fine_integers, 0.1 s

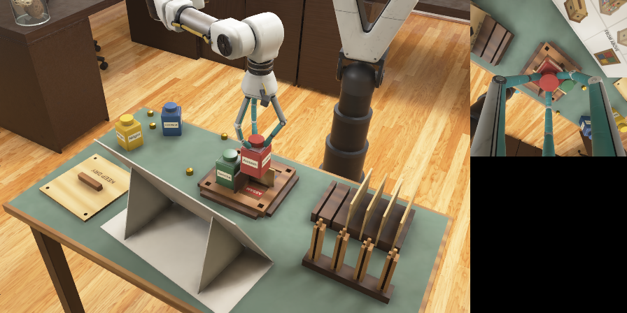R 407 -178 994, 0 0 -100, 2 -100 0, 36, tips 0 -24 198, 22 13 199, -21 12 199. Base. Camera 1285 149 1691, -71 -32 -62, -41 91 0
40692,-17809,99429,31368,345,-36,3607,0,-2367,19813,2230,1255,19869,-2076,1215,19880,0,0,0

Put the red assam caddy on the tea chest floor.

40703,-17795,99199,31396,367,26,2109,0,-1047,19480,324,65,19268,-243,159,19233,1,-6,1
